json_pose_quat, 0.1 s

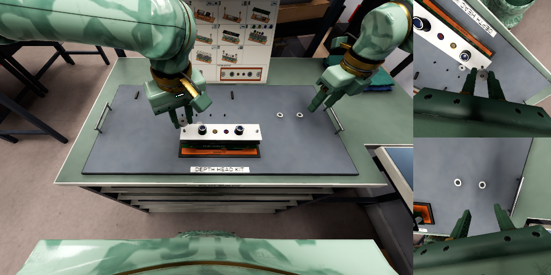R 496 -333 111, 1 1 -100, 32 -95 -1, 50. L 417 60 138, 1 0 -100, -42 91 -1, 24. Base. Head 0 58. Camera 171 0 453, 53 0 -85, 0 -100 0
{"right": {"position": [0.496, -0.333, 0.111], "rotation": [0.004, -0.987, -0.160, -0.003], "gripper": 0.050}, "left": {"position": [0.417, 0.060, 0.138], "rotation": [0.004, -0.216, 0.976, -0.002], "gripper": 0.024}, "base": [0.000, 0.000, 0.000], "head": [0.000, 1.013]}

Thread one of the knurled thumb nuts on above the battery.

{"left": {"position": [0.417, 0.060, 0.134], "rotation": [0.001, -0.216, 0.976, -0.001], "gripper": 0.000}, "head": [-0.002, 1.010]}
